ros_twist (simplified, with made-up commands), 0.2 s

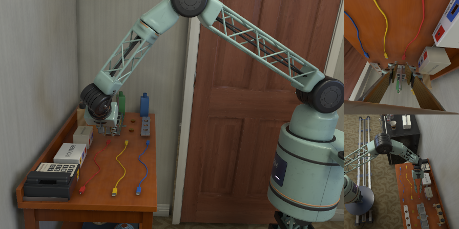R 891 -174 85, -3 -73 -68, 100 -6 2, 28. Camera 716 1161 652, -8 -94 -33, -100 6 8

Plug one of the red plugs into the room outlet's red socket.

twist: {linear: {x: 0.041, y: -0.069, z: -0.049}, angular: {x: -0.14, y: 0.15, z: -0.13}}
gripper: {position: 0.028}
